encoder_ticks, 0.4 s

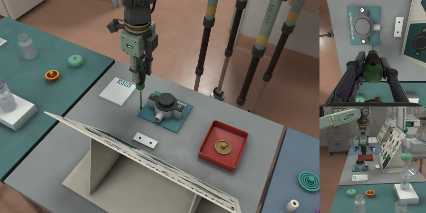R joints 38 106 -78 95 -73 100 130, 723 101 168, 0 -1 -100, 94 33 0, 31. Torso joints 617. Camera 1087 561 734, -44 -46 -77, -74 68 2
2485,3256,1155,3130,1219,3184,3532,31,617

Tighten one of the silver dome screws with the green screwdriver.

2481,3254,1175,3117,1223,3204,3398,21,617
